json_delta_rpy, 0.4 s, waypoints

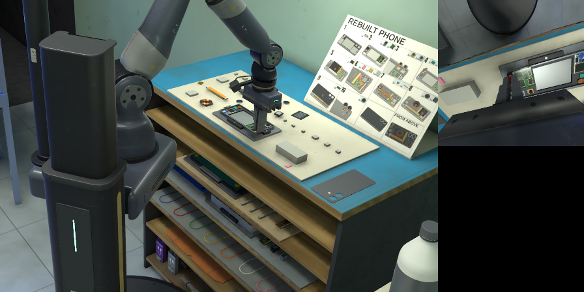R 316 -289 39, 0 0 -100, 58 82 0, 5. Base. Camera -1205 -588 879, 83 23 -51, 29 -95 6

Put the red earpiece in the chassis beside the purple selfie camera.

{"arm": {"position": {"x": 0.2, "y": -0.1, "z": -0.2}, "grip": 0.13}}
